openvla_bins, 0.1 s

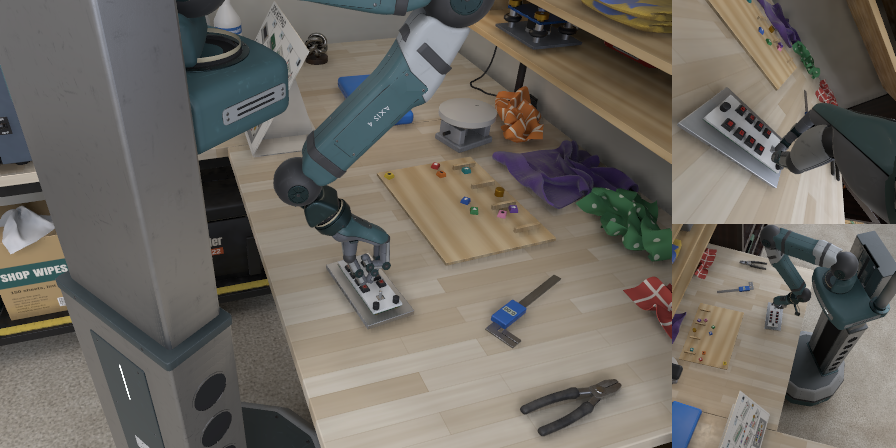R 54 95 1046, 4 90 44, 95 -17 25, 0, tips 15 41 123, 17 54 124, 6 44 73. Base. Camera 761, 2 -81 -59

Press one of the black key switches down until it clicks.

128 129 132 137 136 136 0 128 127 129 128 128 128 128 128 129 128 128 128
